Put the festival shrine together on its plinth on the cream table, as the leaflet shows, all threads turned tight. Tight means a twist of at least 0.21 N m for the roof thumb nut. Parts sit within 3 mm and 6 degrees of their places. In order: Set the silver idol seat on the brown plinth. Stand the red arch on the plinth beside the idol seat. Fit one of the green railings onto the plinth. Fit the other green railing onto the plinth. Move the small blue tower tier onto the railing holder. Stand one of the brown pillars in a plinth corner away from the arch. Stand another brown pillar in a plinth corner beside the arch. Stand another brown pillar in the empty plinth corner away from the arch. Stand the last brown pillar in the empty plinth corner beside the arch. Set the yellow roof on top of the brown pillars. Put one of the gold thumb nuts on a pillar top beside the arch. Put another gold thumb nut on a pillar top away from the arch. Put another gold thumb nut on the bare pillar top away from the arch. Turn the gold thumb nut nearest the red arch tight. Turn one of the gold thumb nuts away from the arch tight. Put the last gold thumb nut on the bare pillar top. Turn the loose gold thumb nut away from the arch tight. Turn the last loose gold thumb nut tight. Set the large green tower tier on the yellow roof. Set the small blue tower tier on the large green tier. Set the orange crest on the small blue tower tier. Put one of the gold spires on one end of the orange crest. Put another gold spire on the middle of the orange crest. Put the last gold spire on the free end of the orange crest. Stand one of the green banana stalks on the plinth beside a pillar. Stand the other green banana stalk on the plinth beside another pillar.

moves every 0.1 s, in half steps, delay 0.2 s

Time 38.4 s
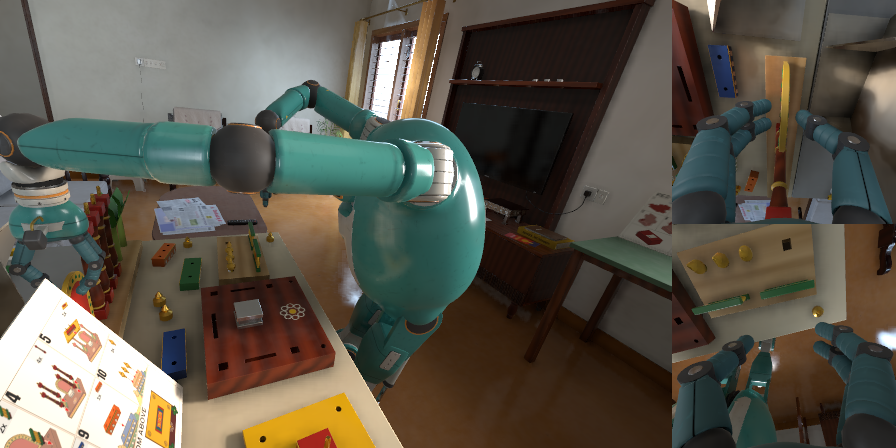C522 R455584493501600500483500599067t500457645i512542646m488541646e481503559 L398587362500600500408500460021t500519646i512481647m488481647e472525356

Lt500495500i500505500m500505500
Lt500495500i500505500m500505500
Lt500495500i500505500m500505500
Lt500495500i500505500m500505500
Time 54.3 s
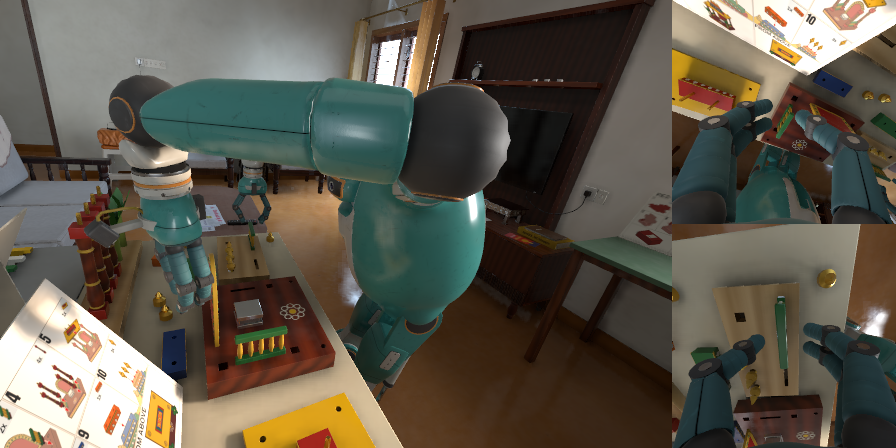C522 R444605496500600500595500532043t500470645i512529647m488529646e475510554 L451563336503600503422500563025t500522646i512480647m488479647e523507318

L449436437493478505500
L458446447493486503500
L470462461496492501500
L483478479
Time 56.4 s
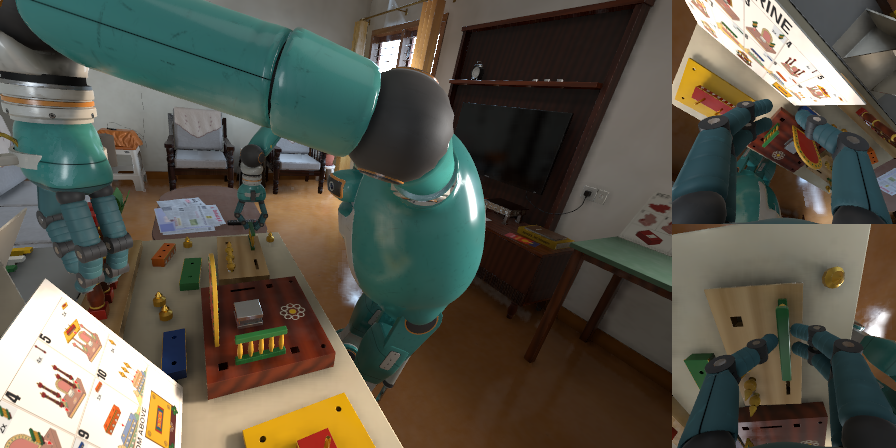C522 R443611496500600500595500532011t500486646i512514647m488514647e473514553 L440548322499600499413500550025t500522646i512480647m488479647e514505321

Rt500504498i500497498m500498499
Rt500509496i500494497m500496497
Rt500513494i500492497m500494496
R500498500m500493497
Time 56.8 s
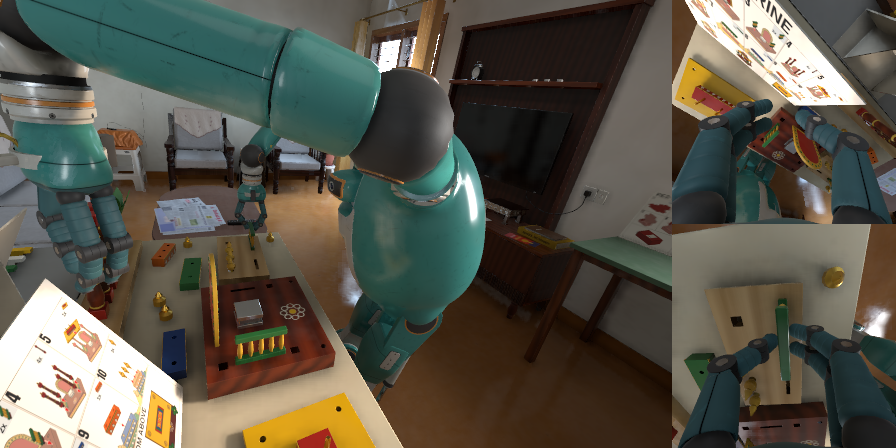C522 R443611496500600500595500532009t500487645i512513646m488513646e473514553 L440548322499600499413500550025t500522646i512480647m488479647e514505321

R500482500i500492497
R498462498500498500500t500510496i500491497
R500442486500482500500
R503434468500466500500
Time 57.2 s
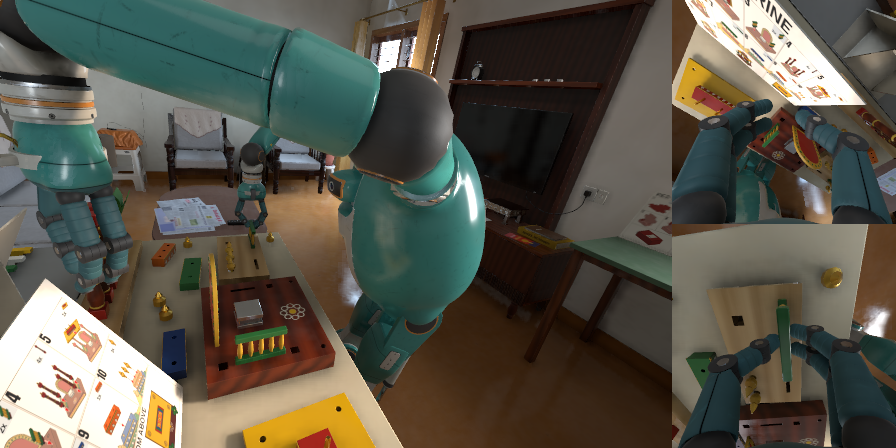C522 R443605495500600500594500533008t500488645i512513646m488514646e474512553 L440548322499600499413500550025t500522646i512480647m488479647e514505321

R506442438500454500500e485470465
R510462414500446500500e473478443 Le502494500
R510478402500442500500
R508484400500442500500
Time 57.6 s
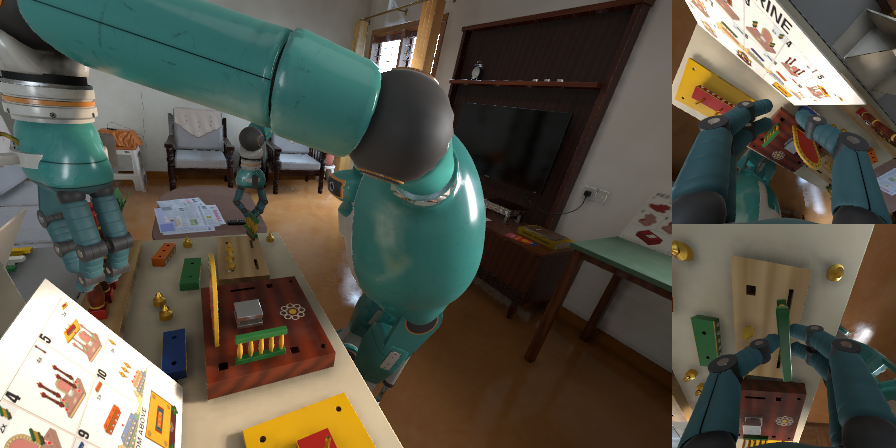C522 R445595484500600499580500560008t500488645i512513646m488514646e471506546 L440548322500600499413500550025t500522646i512480647m488479647e513505321

R512492399500442500500
R512492399500444500500 L500502500
R511490398500442500500
R511492398500442500500
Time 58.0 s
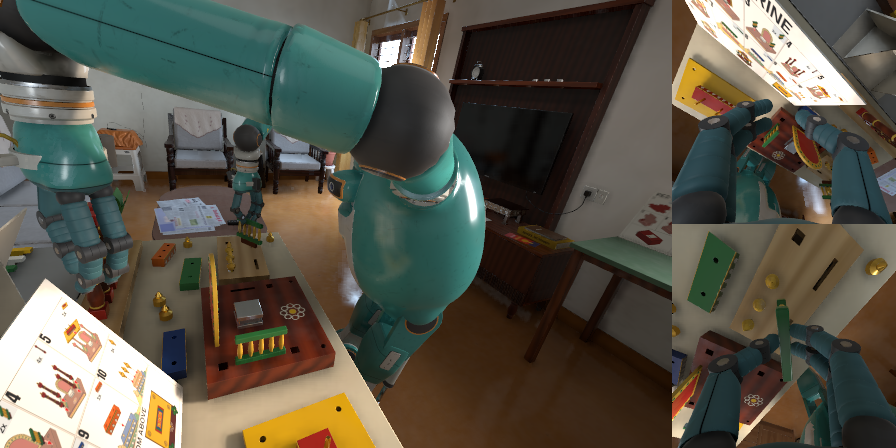C522 R447592459500600500542500591008t500488645i512513646m488514646e465507529 L440548322499600499413500550025t500522646i512480647m488479647e514504322

R511492398498442500500
R511494398498444500500e492508410
R510498400500444502500
R510506402500444502500
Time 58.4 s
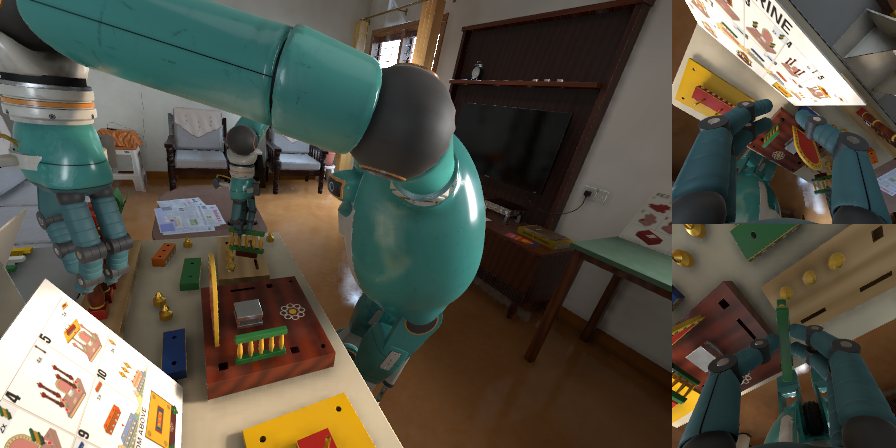C522 R449591440501600500506500600008t500488645i512513646m488514646e462510510 L440548322499600499413500550025t500522646i512480647m488479647e514505321

R509526418500446500500
R507544442498454500500
R503544472498472502500
R499534492
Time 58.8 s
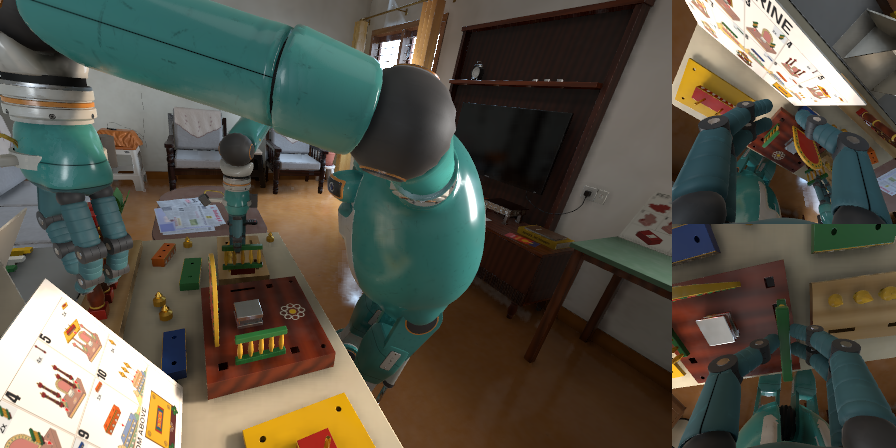C522 R451596422501600500467500594008t500488645i512513646m488514646e462516493 L440548322499600499413500550025t500522646i512480647m488479647e514505321

R498520500500498500500
hold
hold
R502500500
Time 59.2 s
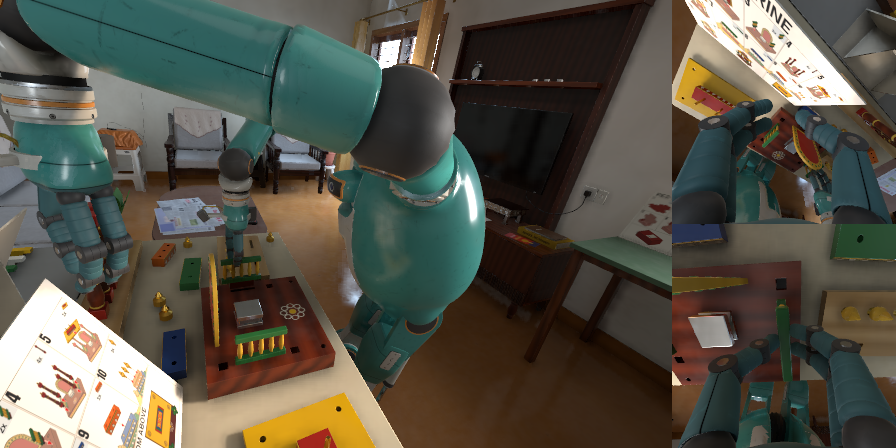C522 R451601421501600500463500593008t500488645i512513646m488514646e462520492 L440548322499600499413500550025t500522646i512480647m488479647e514505321

hold
hold
hold
R504504499503502505500
R506506499505504507500
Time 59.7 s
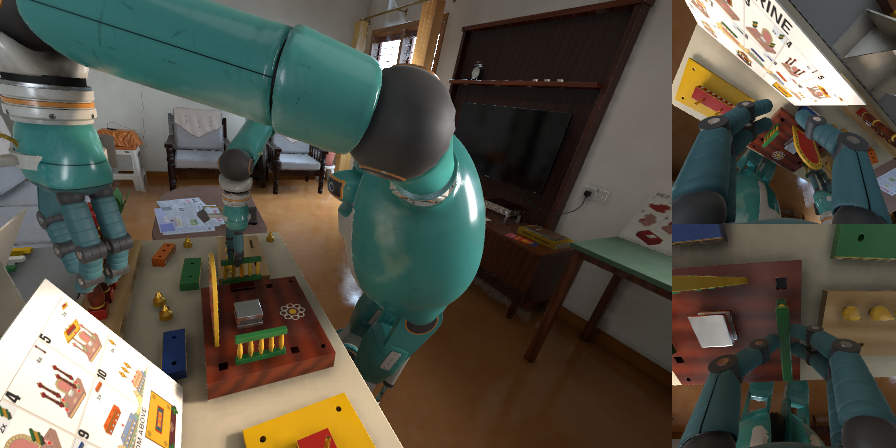C522 R451601421500600500463500593008t500488645i512513646m488514646e462520492 L440548322499600499413500550025t500522646i512480647m488479647e514505321

R506508499
R502510500502500500500
R500512500
R500510500
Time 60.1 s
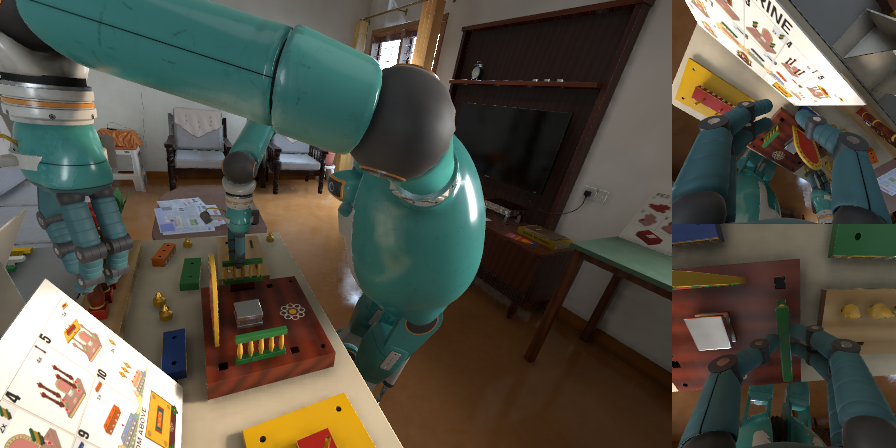C522 R452603421498600502464497593008t500488645i512513646m488514646e463520490 L440548322499600499413500550025t500522646i512480647m488479647e514505321

R500514500
R500518500
R500520500
R500520498
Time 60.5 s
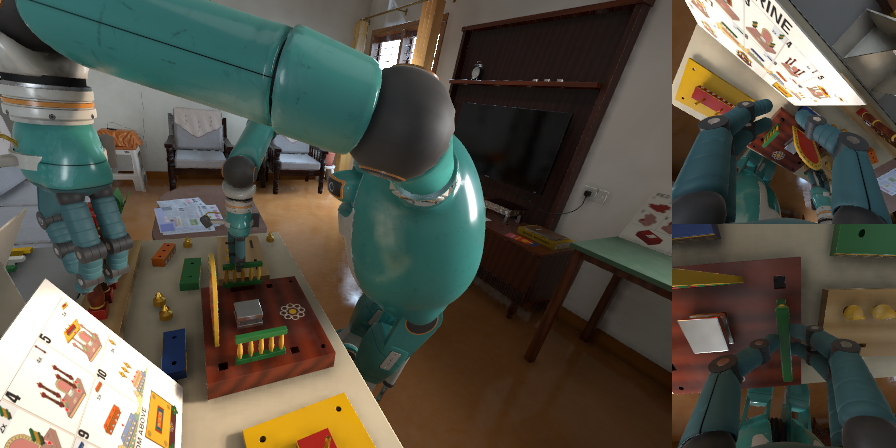C522 R452605421498600503464497593008t500488645i512513646m488514646e463521489 L440548322499600499413500550025t500522646i512480647m488479647e514505321

hold
R500506500
R500506502
hold
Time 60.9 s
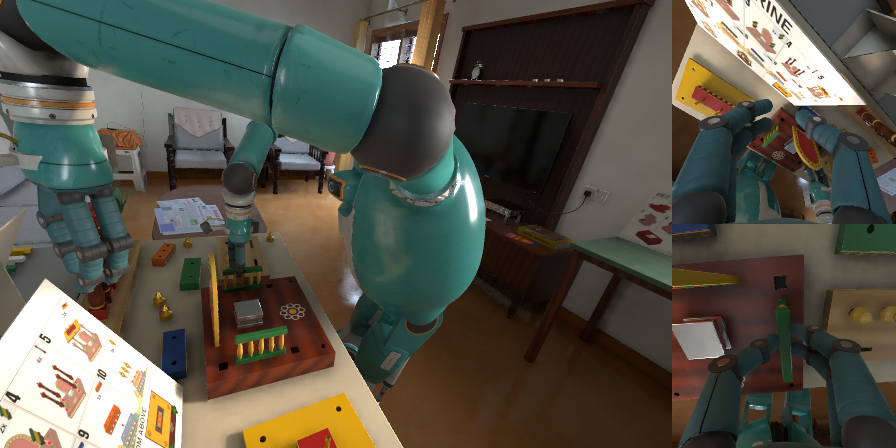C522 R452608421498600502464497593008t500488645i512513646m488514646e463523489 L440548322499600499413500550025t500522646i512480647m488479647e514505321

Rt500507497i500494498m500494498 L499502504t500504500i500496500m500497500
R500504502t500502499i500498499m500498499 L495512528500496500500t500512500i500488500m500488500
R500502502t500499500i500501500m500501500 L493524554500490500500t500520500i500480500m500480500
Rt500498500i500502500m500502500 L490538575500484500500t500520500i500480500m500480500
R500496502t500497500i500503500m500503500 L490548586500478500500
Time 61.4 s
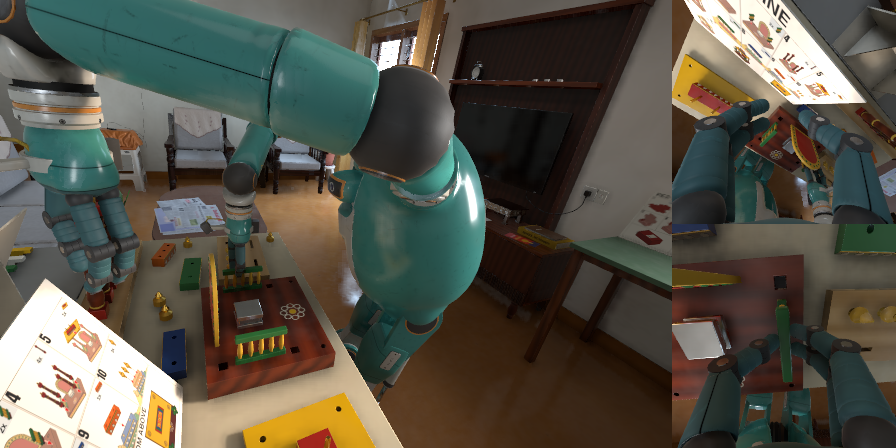C522 R452608421498600502464497593011t500487645i512514646m488515646e463523489 L439552330499600499411500545052t500535646i512466647m488466647e513505322

R500474502500502500500t500496500i500504500m500504500 L490562584500472500500
R497448506500504500500t500493500i500505500m500505500 L492576576502466500500
R483438528500508500500 L493584566502460502500
R471440556500512500500 L494590560502456500500
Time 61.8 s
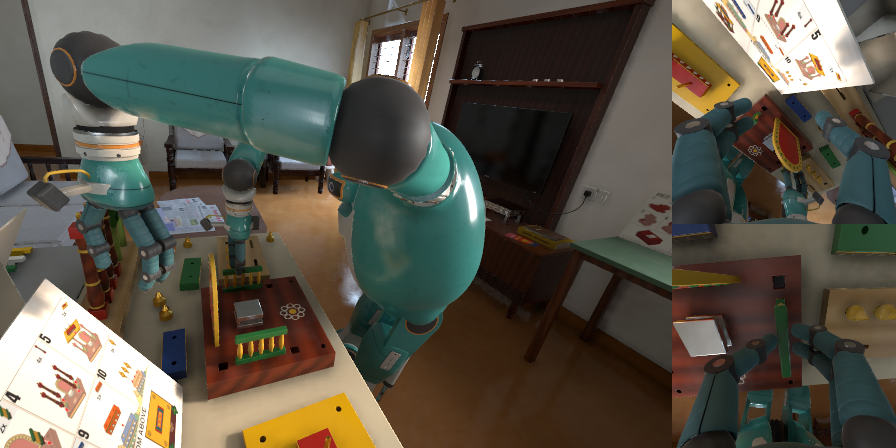C522 R452602422498600502465497594018t500482645i512518646m488518646e462520490 L437564345500600499404500528071t500545646i512457647m488457647e508508323

R461454575500516500500 L495592554500454500500e472520512
R456470586498520498500i500501500 L494596550500452500500
R453484590498524498500 L495594546502454502500
R453490590498528498500 L497600544502458500500
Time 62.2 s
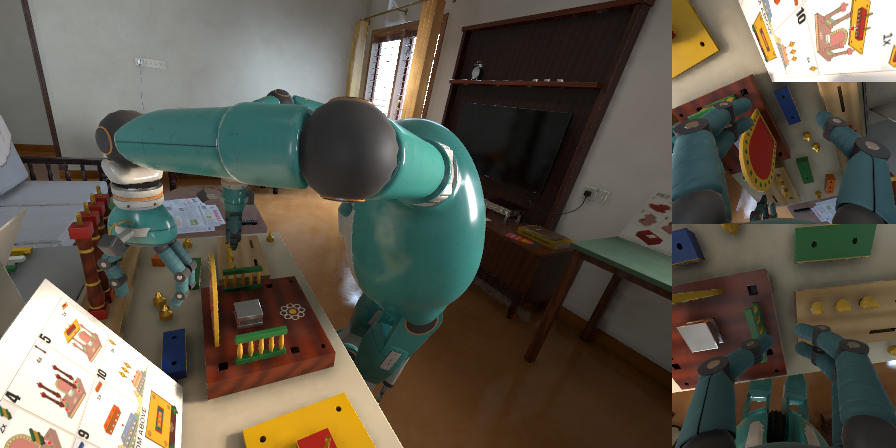C522 R443592439498600502479498598025t500479645i512520646m488520646e461512505 L436587358500600499401499490072t500545646i512456647m488457647e502513325

R453486588500532498500 L495596542500464500500
R453486590500532498500 L496598540500470500500
R453488590498532500500e512486565 L497598532502476502500
R453488590498532500500 L498592522500482502500e475540518
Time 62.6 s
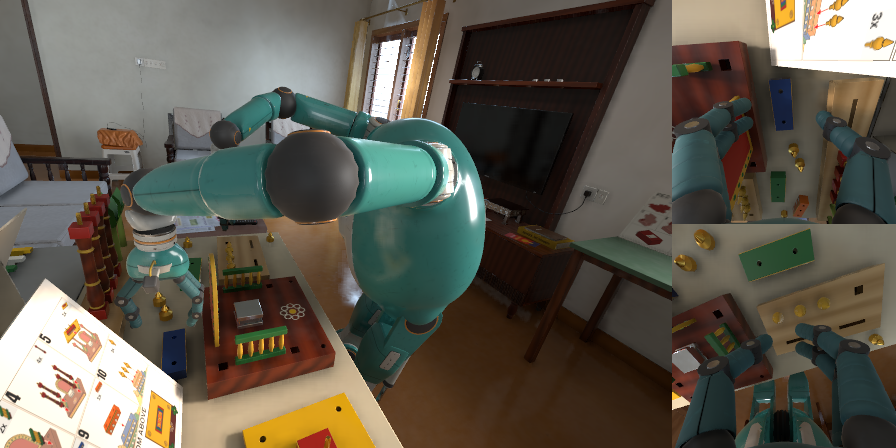C522 R434589456500600501499499600025t500479645i512520646m488520646e462511521 L435605366500600499405500467072t500545646i512456647m488457647e494523329

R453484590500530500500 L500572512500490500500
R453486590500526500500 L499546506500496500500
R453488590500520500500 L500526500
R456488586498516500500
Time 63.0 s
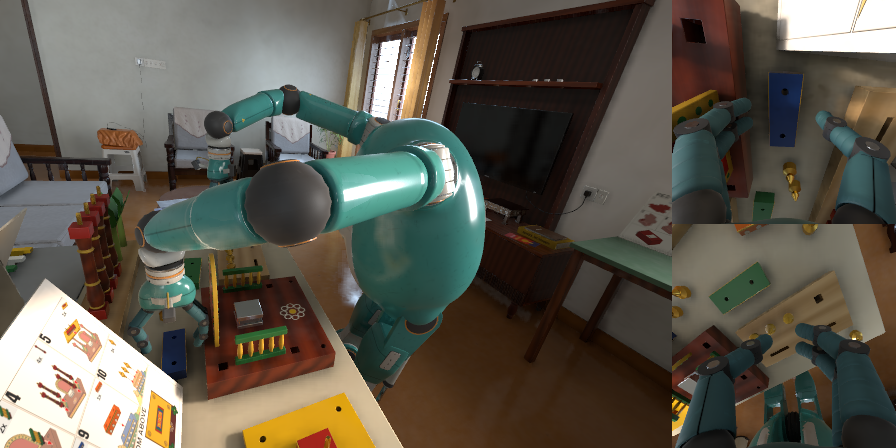C522 R423586478500600500523500597025t500479645i512520646m488520646e466509534 L434622370500600499409499459072t500545646i512456647m488457647e490530332

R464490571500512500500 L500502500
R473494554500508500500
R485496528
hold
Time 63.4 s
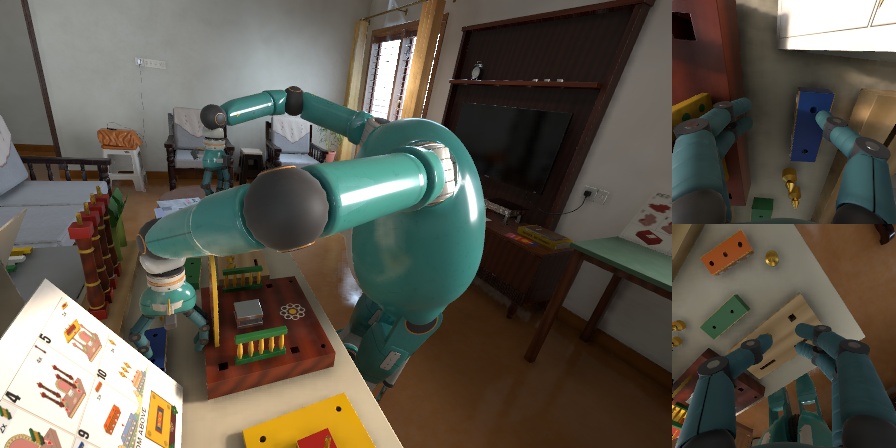C522 R415584492500600499530501595025t500479645i512520646m488520646e468510542 L434622370500600499409499459072t500545646i512456647m488457647e490531333

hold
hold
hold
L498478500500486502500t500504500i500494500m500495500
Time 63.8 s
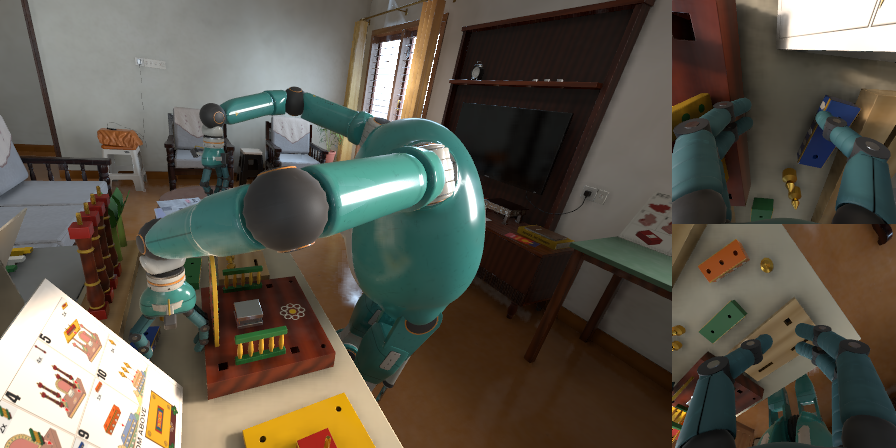C522 R415584492500600499530501595025t500479645i512520646m488520646e468510542 L434622370500600499409499459072t500545646i512456647m488457647e490531333

L494458501500468502500t500513500i500484500m500487500
L479456505502448500500t500521500i500479500m500480500
L466468507502430498500t500526499i500475499m500475499
L454480509500424500500t500516500i500483499m500484500
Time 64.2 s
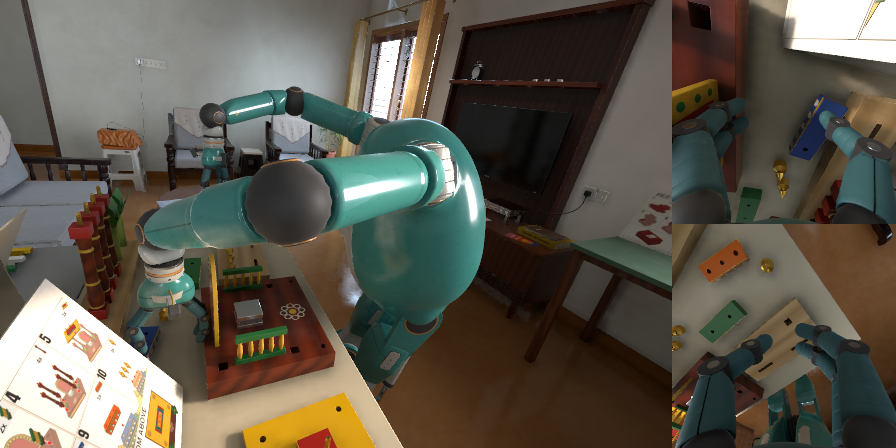C522 R415584492500600499530501595025t500479645i512520646m488520646e468510542 L431615370499600500424499435103t500560647i512440647m488442647e490528332

L449490512500422500500m500490500
L447502512500422500500t500505499i500497500m500495500e466506537
L449510512500422500500t500503499
L458522509500424502500
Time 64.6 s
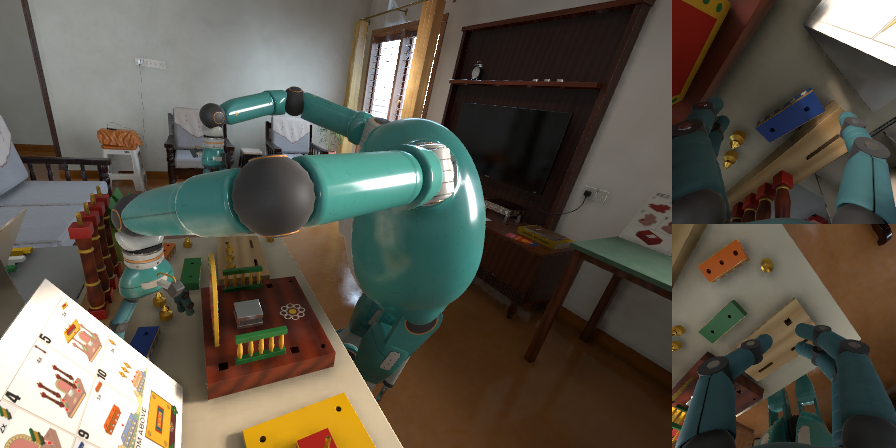C522 R415584492500600499530501595025t500479645i512520646m488520646e468510542 L422613372500600500467499406126t500573646i512426646m488427647e484529339

L471532505500432502500
L486538502500454502500
L496534501500476500500
L498520500500490500500
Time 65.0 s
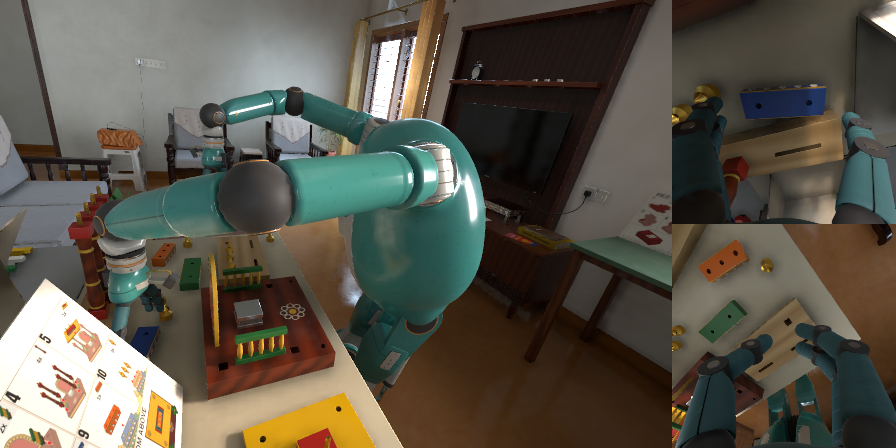C522 R415584492500600499530501595025t500479645i512520646m488520646e468510542 L415621374499600499516499401126t500575645i512426646m488426647e479534345

L500508500
hold
hold
hold
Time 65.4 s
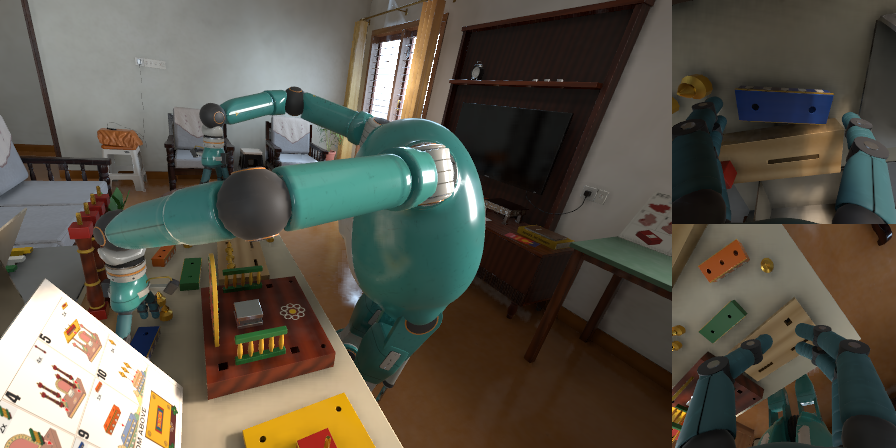C522 R415584492500600499530501595025t500479645i512520646m488520646e468510542 L415622374499600499518499402126t500575645i512426646m488426647e478535346

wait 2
L500514500
L500528500
L500532500
L498526500
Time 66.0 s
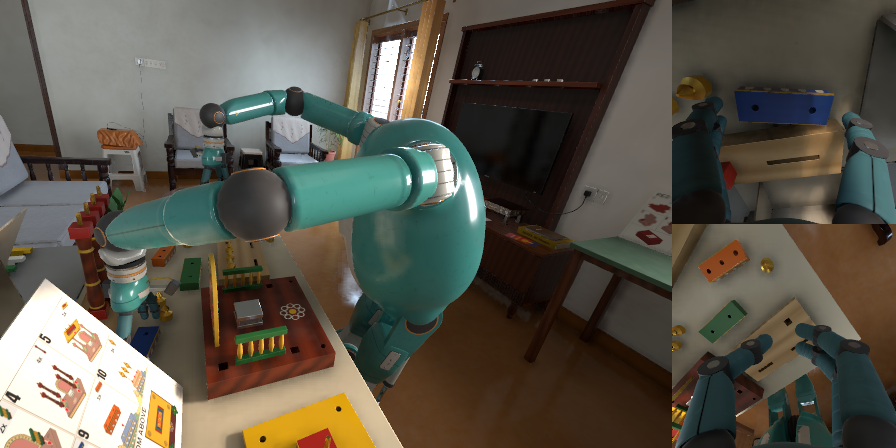C522 R415584492500600499530501595025t500479645i512520646m488520646e468510542 L415625374500600499518499402126t500575645i512426646m488426647e478537346

L500516500
hold
hold
hold
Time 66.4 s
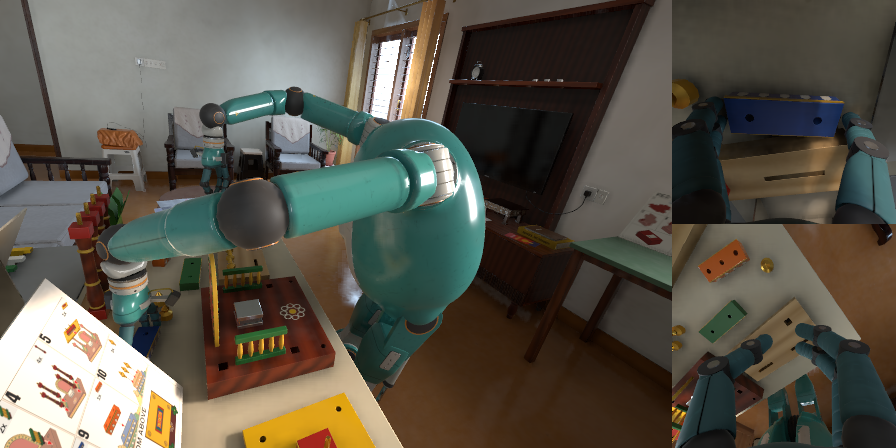C522 R415584492500600499530501595025t500479645i512520646m488520646e468510542 L415629374499600499518499402126t500575645i512426646m488426647e478539347

Lt500494500i500505500m500505500
hold
Lt500495500i500505500
Lt500496500i500505500m500504499
Lt500496500i500505500m500504500
Li500505500m500504500
Lt500499500i500499500m500505500
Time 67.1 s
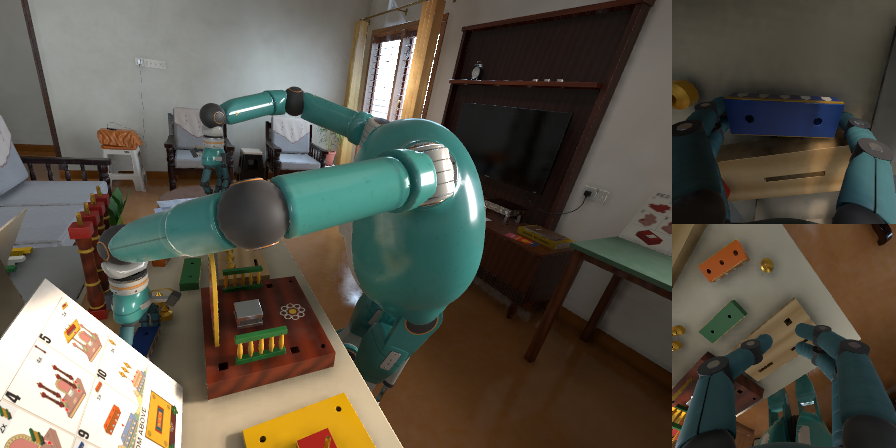C522 R415584492500600499530501595025t500479645i512520646m488520646e468510542 L415629374499600499518499402116t500567645i512434646m488434647e478539347

Lt500502500i500499500
Lt500497502i500504501m500501501
Lt500489503i500510502m500505502
Lt500482503i500514502m500510502
Lt500482503i500513502m500512502
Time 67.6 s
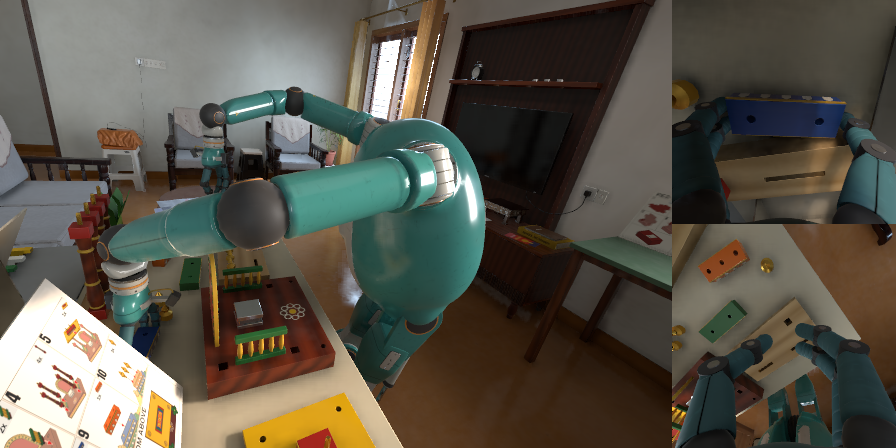C522 R415584492500600499530501595025t500479645i512520646m488520646e468510542 L415629374499600499518499402116t500568646i512435647m488435647e478539347

Li500514502m500513502
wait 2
L499470506500514500500
L500440514500532500500
L503418533500550500500
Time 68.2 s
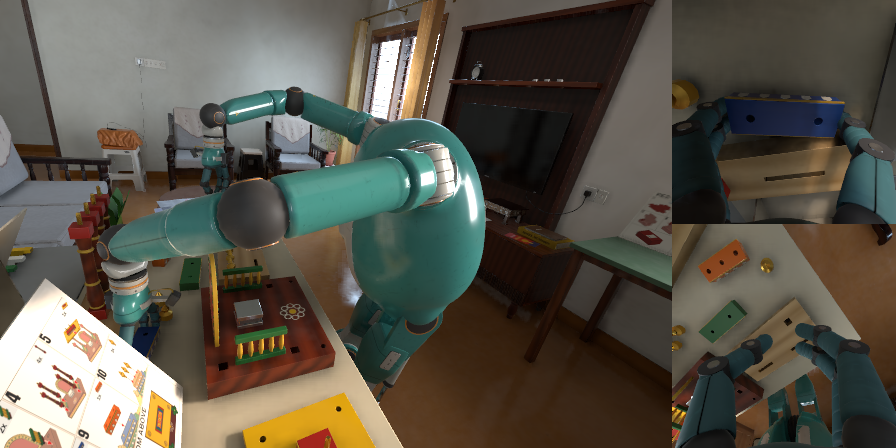C522 R415584492500600499530501595025t500479645i512520646m488520646e468510542 L415627374500600499514499401113t500566646i512436647m488436647e478538347

L507416554500562500500
L507418570500568500500
L506424578498570500500
L507428582498570498500
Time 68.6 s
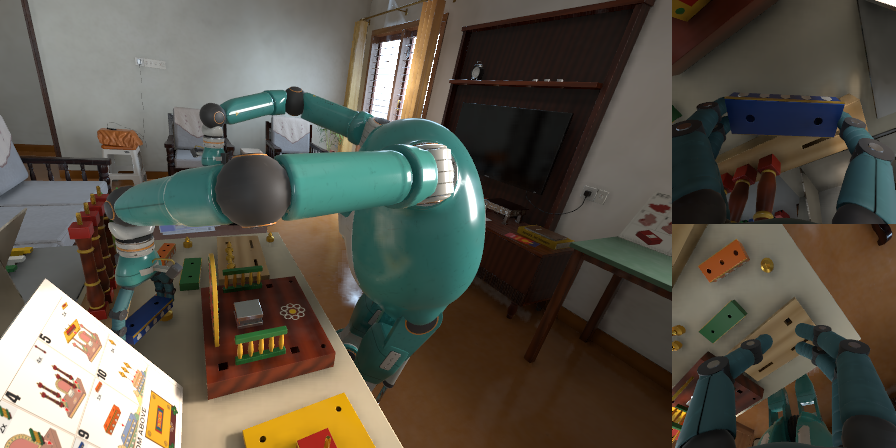C522 R415584492500600499530501595025t500479645i512520646m488520646e468510542 L416609384499600499471499404113t500566646i512436647m488436647e477529347

L507432582500568498500
L508434584500568498500
L514438587500570500500e478466545
L519446592500570500500
